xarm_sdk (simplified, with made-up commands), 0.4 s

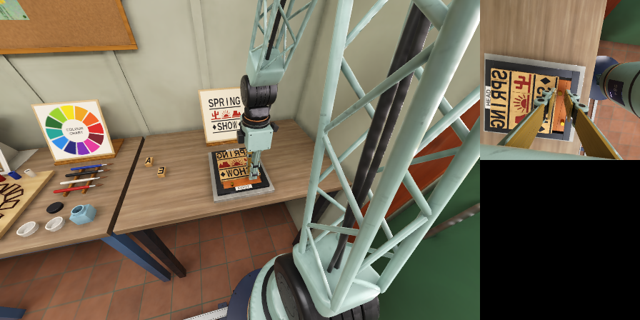R 435 -105 79, 0 0 -100, -95 30 0, 25. Base. Head -29 43. Camera 52 169 584, 64 -36 -68, -49 -87 0
arm.set_servo_cartesian([435.0, -105.3, 78.5, -179.9, 0.0, -107.4])
arm.set_gripper_position(119)
base.move(0.0, 0.0, 0.0)
head.move(-29.5, 43.0)

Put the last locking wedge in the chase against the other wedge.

arm.set_servo_cartesian([435.8, -127.3, 140.3, -179.9, 0.0, -107.4])
base.move(0.0, 0.1, 0.0)
head.move(-29.3, 43.0)
